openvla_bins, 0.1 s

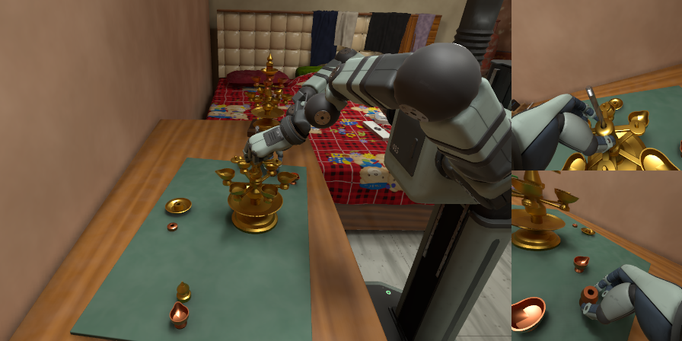R 53 -6 1044, 6 100 1, -99 6 -13, 9, tips 12 22 104, 13 51 105, 5 36 60, -8 34 53. L 1 -29 756, -21 49 84, 94 -14 32, 19, tips 13 -16 105, 12 -58 106, 6 -38 52, -9 -36 47. Base. Camera 547, 2 -87 -50

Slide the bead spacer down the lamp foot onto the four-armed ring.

128 128 128 128 128 128 0 128 128 128 128 128 128 128 128 127 128 128 127 128 128 128 128 128 128 96 127 131 128 128 126 128 128 128 130 129 129 130 128 128 128
